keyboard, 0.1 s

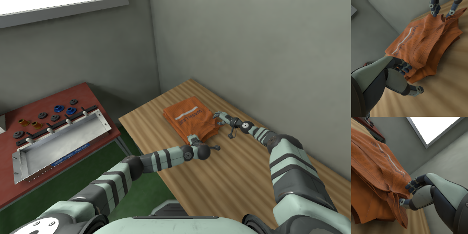R 269 689 508, -30 87 38, -54 -49 69, 30, tips 13 18 105, 18 60 105, 3 61 105, -11 62 102. L 115 701 343, 11 99 11, 33 7 -94, 53, tips 12 -6 105, 18 -72 106, 3 -72 105, -10 -72 102. Base. Head 0 52. Camera 765, 0 79 61, 100 0 0

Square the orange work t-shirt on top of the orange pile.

L> x1
